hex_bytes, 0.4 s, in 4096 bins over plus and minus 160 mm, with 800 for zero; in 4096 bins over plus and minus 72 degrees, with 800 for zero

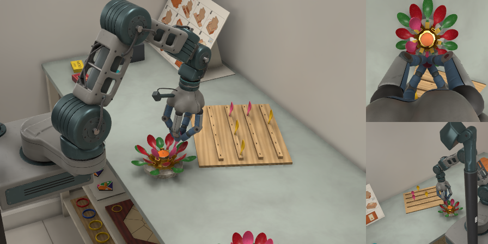R 3 978 1503, -15 99 -6, 36 11 93, 9, tips 0 -13 156, 13 0 156, 0 14 156, -13 0 156. Base. Camera 1085, 1 53 85, 100 -1 0

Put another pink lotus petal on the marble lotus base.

80D7FA84F7F38087FEFFF800800800800800800800800800800800800800800800
